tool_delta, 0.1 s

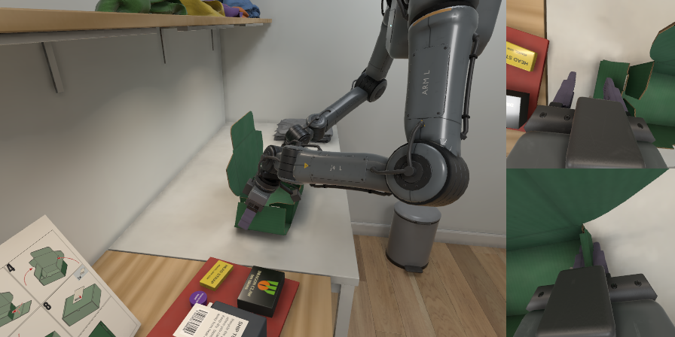R 54 553 1082, -46 87 15, 30 -1 95, 13. L -29 504 747, -40 91 13, 29 -1 96, 54. Base. Camera 582, -1 42 91, 100 3 0

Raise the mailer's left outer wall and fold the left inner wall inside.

R496498504499502499494 L506527487497500501501 B500500500
